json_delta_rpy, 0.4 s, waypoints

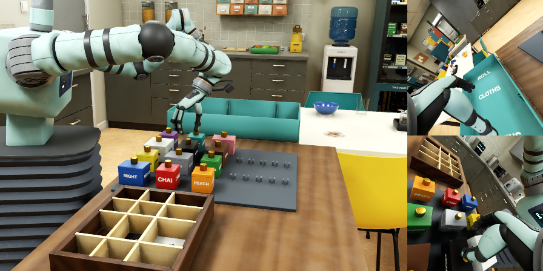R 461 -140 116, -1 -1 -100, -92 -40 1, 38, tips 12 14 104, 20 65 105, 5 64 105. L 565 243 240, 0 0 -100, -100 0 0, 81, tips 13 10 103, 18 -89 104, 3 -90 105. Base. Camera 357 -1286 438, 12 95 -28, 99 -12 1

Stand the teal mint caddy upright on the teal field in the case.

{"right": {"position": {"x": 34.0, "y": 107.9, "z": -4.6}, "rotation": {"roll": 0.3, "pitch": -0.6, "yaw": 27.8}, "thumb": {"thumb_x": 0.2, "thumb_y": -0.3, "thumb_z": -0.1}, "index": {"index_x": 0.0, "index_y": 0.1, "index_z": 0.0}, "middle": {"middle_x": 0.0, "middle_y": 0.1, "middle_z": 0.0}}, "left": {"position": {"x": -0.3, "y": 1.0, "z": -0.1}}, "base": {"forward": 0.1, "left": 0.1, "turn_left": 0.0}}
